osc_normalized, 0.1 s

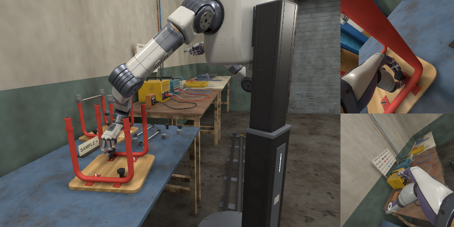R 571 -232 1260, 85 46 -25, 49 -86 11, 96, tips 15 -12 123, 21 106 124, 4 106 125, -13 107 122, -28 104 102. L 434 452 782, 0 1 -100, 34 -94 -1, 29, tips 15 -24 124, 24 -68 125, 6 -68 125, -10 -40 66, -22 -39 59. Base. Camera -479 818 1201, 75 -62 -25, -65 -76 -4

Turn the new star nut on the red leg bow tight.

[0.000, 0.000, 0.000, 0.000, 0.000, 0.000, -1.00, 0.000, 0.000, 0.000, 0.000, 0.000, 0.000, 0.000, 0.000, 0.000, 0.000, 0.000, 0.000, 0.000, 0.000, 0.000, 0.000, 0.000, 0.000, 0.000, 0.000, -0.009, 0.38, 0.000, 0.000, 0.000, 0.000, 0.010, 0.000, 0.000, -0.013, 0.001, 0.000, 0.000, 0.000, 0.000, 0.000, 0.000, 0.000, 0.000, 0.000]
